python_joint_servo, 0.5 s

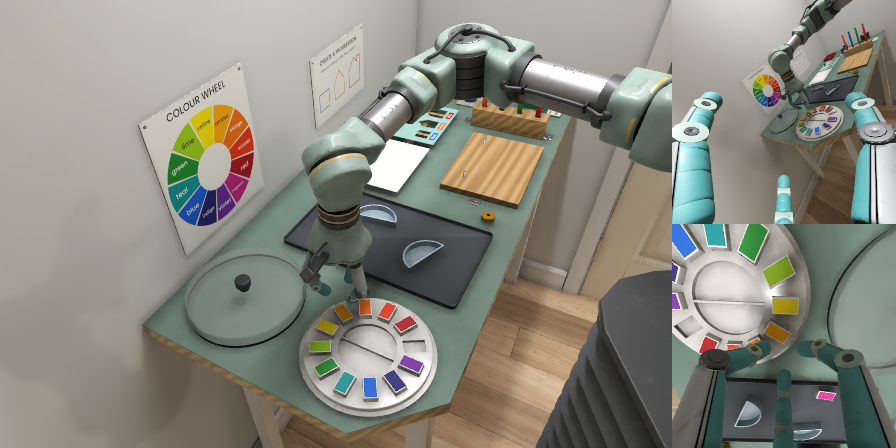R joints 91 52 -102 101 -120 94 -102, 498 -298 864, 2 0 -100, 54 -84 1, 35, tips 0 -25 146, 22 13 146, -22 13 146. L joints 22 40 -7 125 -92 68 -147, 425 108 1051, 23 -97 -7, -97 -22 -4, 142, tips 0 82 147, 71 -41 147, -71 -41 147. Torso joints 328. Base. Camera 476 229 1460, 4 -75 -66, -100 0 -6
right.servo_j([1.596, 0.904, -1.772, 1.765, -2.102, 1.649, -1.774])
right.gripper.move(0.035)
right.move_thumb(0.000, -0.025, 0.146)
right.move_index(0.022, 0.013, 0.146)
right.move_middle(-0.022, 0.013, 0.146)
left.servo_j([0.384, 0.692, -0.127, 2.183, -1.604, 1.193, -2.562])
left.gripper.move(0.142)
left.move_thumb(0.000, 0.082, 0.147)
left.move_index(0.071, -0.041, 0.147)
left.move_middle(-0.071, -0.041, 0.147)
torso.move(0.328)
base.move(0.000, 0.000, 0.000)

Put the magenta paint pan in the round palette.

right.servo_j([1.652, 1.029, -1.843, 1.548, -2.015, 1.628, -2.368])
right.gripper.move(0.036)
right.move_thumb(0.000, -0.027, 0.146)
right.move_middle(-0.023, 0.013, 0.147)
